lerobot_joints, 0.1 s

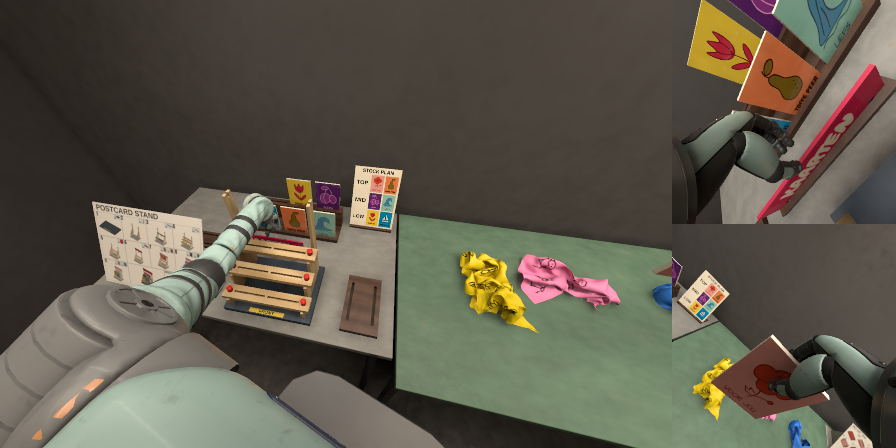R joints 65 95 -32 110 118 -83 48, 451 -329 580, 16 5 -99, 95 25 17, 3, tips 13 31 105, 21 46 106, 6 47 106. L joints 24 37 5 57 38 -70 17, 483 558 102, -23 21 -95, -95 -27 17, 20, tips 13 -23 104, 20 -56 105, 5 -55 105. Torso joints 411. Base. Head 28 44. Camera 69 38 747, 63 34 -70, 47 -88 0
{"right_j1.pos": 65.0, "right_j2.pos": 94.7, "right_j3.pos": -32.1, "right_j4.pos": 110.2, "right_j5.pos": 117.6, "right_j6.pos": -82.6, "right_j7.pos": 48.0, "right_grip.pos": 4, "right_thumb_x.pos": 13.1, "right_thumb_y.pos": 30.6, "right_thumb_z.pos": 104.8, "right_index_x.pos": 20.6, "right_index_y.pos": 45.8, "right_index_z.pos": 106.0, "right_middle_x.pos": 5.9, "right_middle_y.pos": 46.7, "right_middle_z.pos": 105.5, "left_j1.pos": 23.5, "left_j2.pos": 36.9, "left_j3.pos": 5.1, "left_j4.pos": 56.7, "left_j5.pos": 38.2, "left_j6.pos": -70.3, "left_j7.pos": 16.8, "left_grip.pos": 24, "left_thumb_x.pos": 12.9, "left_thumb_y.pos": -23.2, "left_thumb_z.pos": 104.4, "left_index_x.pos": 20.1, "left_index_y.pos": -55.6, "left_index_z.pos": 105.4, "left_middle_x.pos": 5.0, "left_middle_y.pos": -55.4, "left_middle_z.pos": 105.1, "t1.pos": 411.2, "forward.pos": 0.0, "left.pos": 0.0, "turn_left.pos": 0.0, "pan.pos": 28.0, "tilt.pos": 44.2}

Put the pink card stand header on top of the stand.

{"right_j1.pos": 65.0, "right_j2.pos": 94.6, "right_j3.pos": -32.1, "right_j4.pos": 110.2, "right_j5.pos": 117.5, "right_j6.pos": -82.6, "right_j7.pos": 48.0, "right_grip.pos": 0, "right_thumb_x.pos": 13.6, "right_thumb_y.pos": 34.9, "right_thumb_z.pos": 103.7, "right_index_x.pos": 20.0, "right_index_y.pos": 43.5, "right_index_z.pos": 105.2, "right_middle_x.pos": 5.7, "right_middle_y.pos": 44.9, "right_middle_z.pos": 104.8, "left_j1.pos": 23.5, "left_j2.pos": 36.8, "left_j3.pos": 4.7, "left_j4.pos": 54.8, "left_j5.pos": 37.7, "left_j6.pos": -68.0, "left_j7.pos": 15.7, "left_grip.pos": 24, "left_thumb_x.pos": 12.9, "left_thumb_y.pos": -23.3, "left_thumb_z.pos": 104.4, "left_index_x.pos": 20.1, "left_index_y.pos": -55.5, "left_index_z.pos": 105.4, "left_middle_x.pos": 5.0, "left_middle_y.pos": -56.2, "left_middle_z.pos": 105.0, "t1.pos": 411.2, "forward.pos": 0.0, "left.pos": 0.0, "turn_left.pos": 0.0, "pan.pos": 27.9, "tilt.pos": 44.2}
